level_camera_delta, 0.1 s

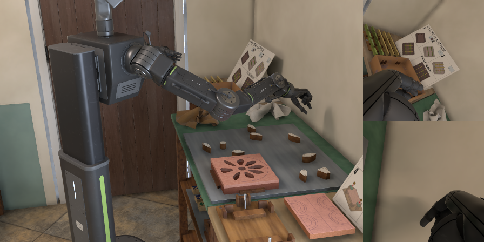R 507 648 1696, 58 76 -29, 60 -15 79, 19, tips 13 17 105, 13 61 105, 5 36 62, -8 34 56, -18 33 50. L -40 488 2069, 90 15 -40, -33 -33 -88, 81, tips 13 10 103, 18 -89 104, 3 -89 105, -11 -90 102, -24 -88 86. Base. Camera 811, -1 38 93, 100 3 0

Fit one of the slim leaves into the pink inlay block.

R459564517510520532499t500501500i500501500m500500500r500500500l500499500 L500500500500500500500 B500500500
